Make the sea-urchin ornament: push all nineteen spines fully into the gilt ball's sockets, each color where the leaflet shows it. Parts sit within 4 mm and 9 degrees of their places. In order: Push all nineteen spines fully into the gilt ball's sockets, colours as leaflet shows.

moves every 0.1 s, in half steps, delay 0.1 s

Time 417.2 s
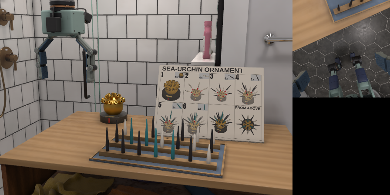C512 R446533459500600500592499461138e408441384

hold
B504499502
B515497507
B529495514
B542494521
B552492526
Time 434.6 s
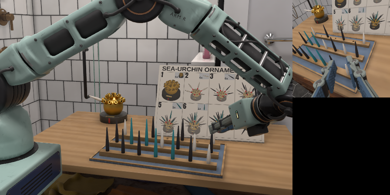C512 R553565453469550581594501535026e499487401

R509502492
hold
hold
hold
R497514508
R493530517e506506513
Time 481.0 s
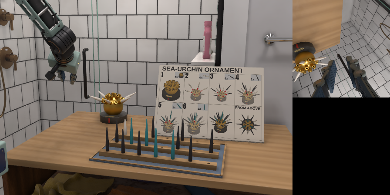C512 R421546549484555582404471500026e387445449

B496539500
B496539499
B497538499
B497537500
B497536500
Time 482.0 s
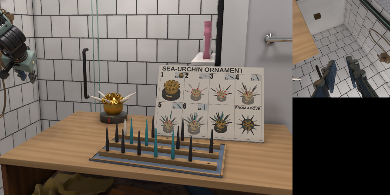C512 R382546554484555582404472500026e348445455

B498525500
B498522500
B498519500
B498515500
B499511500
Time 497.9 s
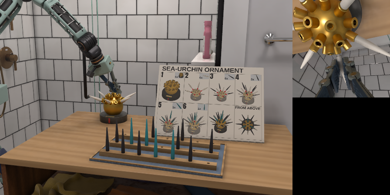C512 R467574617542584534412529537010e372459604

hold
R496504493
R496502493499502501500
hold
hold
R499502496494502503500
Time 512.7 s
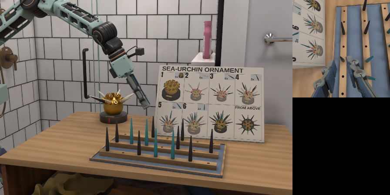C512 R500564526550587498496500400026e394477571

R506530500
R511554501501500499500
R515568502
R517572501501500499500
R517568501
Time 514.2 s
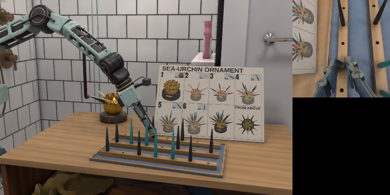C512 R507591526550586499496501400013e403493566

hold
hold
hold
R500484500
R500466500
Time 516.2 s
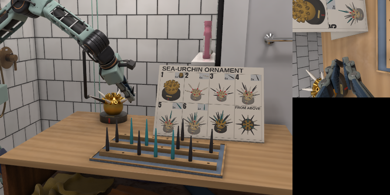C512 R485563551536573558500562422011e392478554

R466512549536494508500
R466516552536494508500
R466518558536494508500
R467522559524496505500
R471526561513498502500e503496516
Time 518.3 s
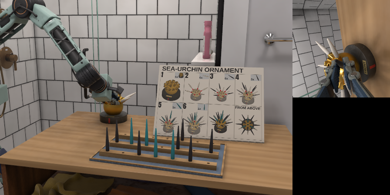C512 R469575580526551582498585448011e393482553

R498504504500498500510
R498504504500498500509
hold
hold
R498494491
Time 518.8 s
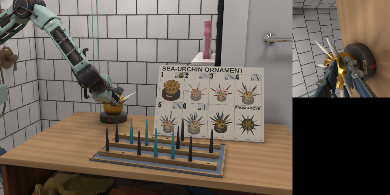C512 R469575581525550583499585448020e394482553

R497484476500502500500
R495476456499502499506
R493470442497502497500
R497466428492502491500
R501464418485502481500
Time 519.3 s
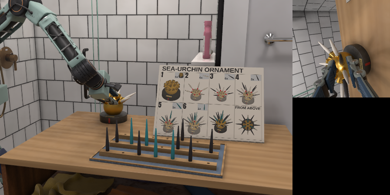C512 R468569568528552580500584445026e390479549

R505466412479502473500
R508472410476502470500e475476490
R510478413476502470500
R512484414475504472500
R510490413475504472500
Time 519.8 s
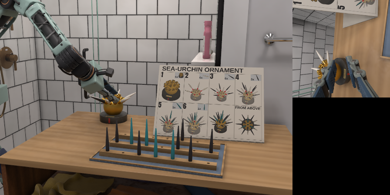C512 R471562545545558568520568429026e384473545

R509496411475504472500
R510500413474504475500
R510502413473502473500
R510504413473502473500
R510506410472504474500
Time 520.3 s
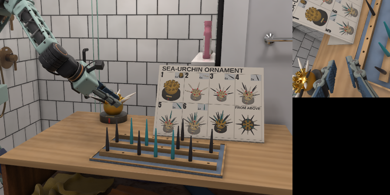C512 R474562521562558552533542415026e380474537

R510508413472504474500e494510478
R510508413472504474500
R509510411473504476500
R510508410473506476500
R510508413476504479500
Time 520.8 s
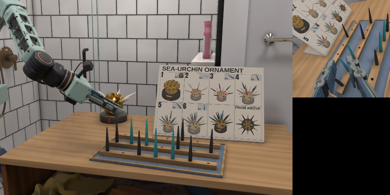C512 R477564496577553536536510407026e378479529

R510508418482504486500
R509508430490502492500
R507504451
R504502469
hold
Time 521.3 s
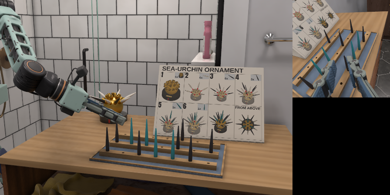C512 R479565480581550531536500407026e378489521

hold
hold
hold
R508514503
R518530505
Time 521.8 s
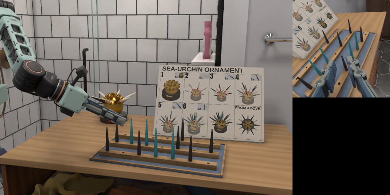C512 R480566480581550530535500406026e378489521

R531550510501502499500
R537564515
R539570516
R537568515499500499500e527556500
R532560512
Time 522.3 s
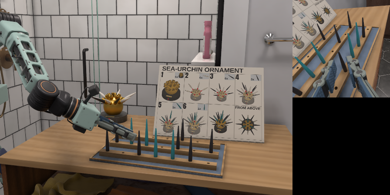C512 R489582483582549531535500406026e384502519

R526548508500500500494
R518532505500502500500
R512524505
hold
R501504501
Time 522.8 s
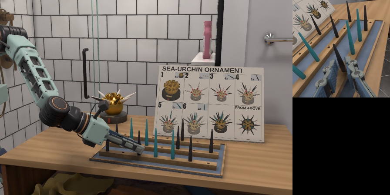C512 R494591485582549530535500406020e387510519

hold
R500500500500500500480
hold
hold
hold
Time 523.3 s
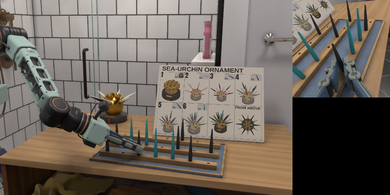C512 R494591485582549530534500406011e387510519

hold
hold
R500484500
R500466500
R500444500
R498432504
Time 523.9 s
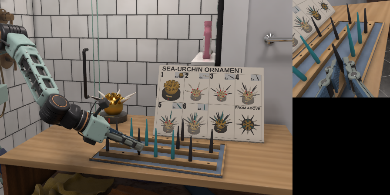C512 R494586485582549530534500406011e386505520

R499418520500500503500
R498412540500500506500
R498420564502502514500
R499432579502506523500e504410582
R498442593501508531500e506416599
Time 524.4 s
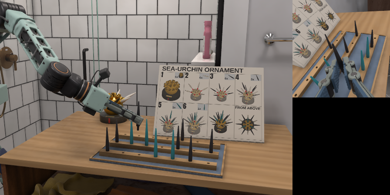C512 R493565495579555529532503405011e385483534

R498452599501510534500e505432598
R499460603502512536500e503444599
R499466606502512536500e506458597
R499472606500512535500
R499476606500512535500
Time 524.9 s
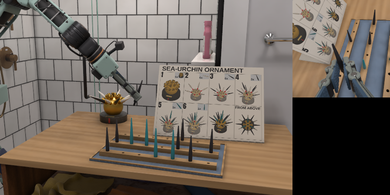C512 R492553523561576522520512403011e385468560

R500480608500514535500
R501482609498514534500
R500488610495516534500
R498494612495516534500
R498502612495516534500e530538570
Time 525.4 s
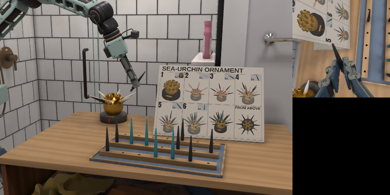C512 R491548552536592513501513401011e388469581

R499512609495516534500e536552564
R500524610493516534500
R499536606493516531500
R496550595494514527500
R494556586496512520500
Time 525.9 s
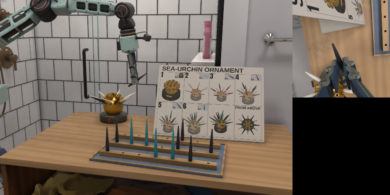C512 R490554580508600502483503401011e399486595

R495560572498508513500
R494556554
R496548528
R497536511
R500520503
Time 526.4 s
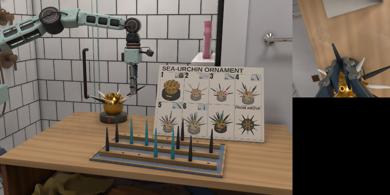C512 R488568595500600500479500402011e401493601

hold
hold
hold
R494502500
R489506499501502499500
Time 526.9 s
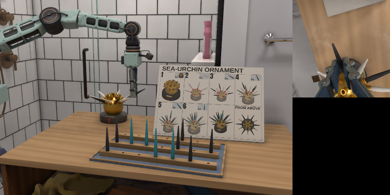C512 R488570595500600500479500402011e401493601

R486508499
R486506502
R486508502
R489506502
hold
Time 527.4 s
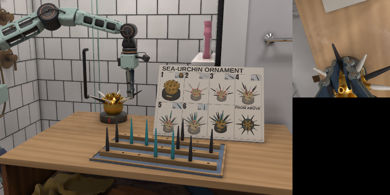C512 R484572595501600501478501402011e398489604

R497500500
hold
hold
R491504502
R484508503
R487506504
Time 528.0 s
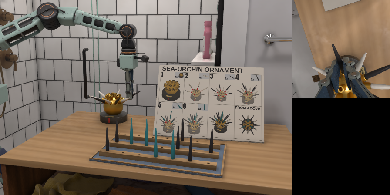C512 R483573596501600501478501403011e396487605

hold
hold
R496502501499500501510
R496502501499500501509
hold
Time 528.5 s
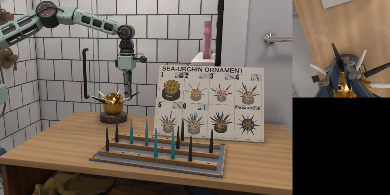C512 R482574596501600500478500402019e396487606

hold
R501496499
R501482499501500499500
R503468494501500499506
R497452481501498499500e489480494
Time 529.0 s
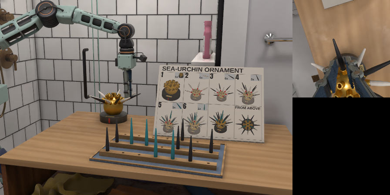C512 R482570595502600501478501402021e395485605

R492444464502496496500
R485438444506490489500
R480440424511486482500
R476450417512482478500
R478460415513480475500
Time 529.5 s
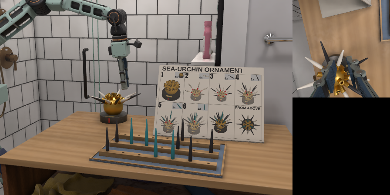C512 R478555579514599509489510401026e386469596

R478470412513478475500
R476480408511478474500e461456436
R475490407510478472500e467466436
R475496409510480472500e472476433
R474502405509480471500e477484429
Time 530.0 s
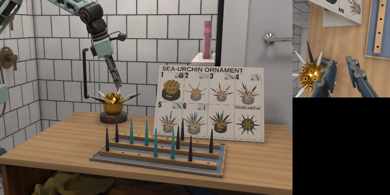C512 R473551558533592523511521403026e377459582

R472506406507480469500e484492428
R474510408507480469500
R474514408507482469500
R475518407506482468500
R476518411503482468500
